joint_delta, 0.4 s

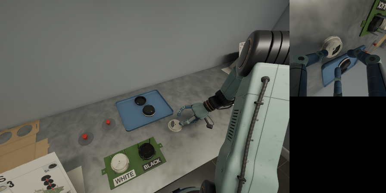R joints 50 34 114 50 61 -152, 339 -198 69, 28 60 -75, 36 66 66, 52, tips 0 -34 146, 29 17 147, -29 17 147. Torso joints 282. Base. Camera 46 176 685, 64 -30 -71, -42 -91 0

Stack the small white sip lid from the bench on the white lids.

R375396564354286741520t500489500i511506500m489506500 B500500500
